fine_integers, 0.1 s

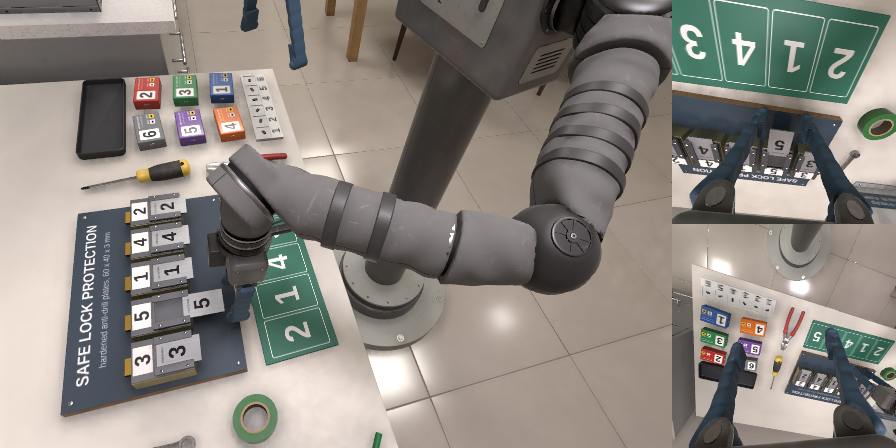R 400 -115 1058, 0 0 -100, -20 98 0, 124. L 619 199 848, 14 -4 -99, 26 97 0, 48. Camera 696 495 1448, -39 -46 -80, -85 52 12
39965,-11514,105828,3083,-31260,-19,12400,61867,19853,84780,3856,29724,-303,4831

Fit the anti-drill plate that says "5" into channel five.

39976,-11509,105830,3084,-31265,-17,12400,61893,19842,84797,3985,29708,-313,1631
